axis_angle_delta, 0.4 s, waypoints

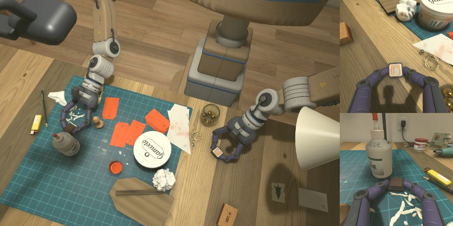R 540 -451 13, 92 -17 -36, -18 -98 0, 26, tips 0 -22 146, 0 21 146. L 470 55 16, 50 -36 -79, -57 -82 0, 25, tips 0 20 145, 0 -22 146. Camera 709 -75 716, -42 -8 -90, -29 96 4

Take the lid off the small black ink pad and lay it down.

right position: 0.0 0.0 -0.1; rotation: -0.50 0.86 0.11 0.3; gripper: 2.9; thumb: 0.0 -0.3 0.0; index: 0.0 0.2 0.0
left position: 0.0 0.0 0.0; gripper: 2.7; thumb: 0.0 0.2 0.0; index: 0.0 -0.2 0.0
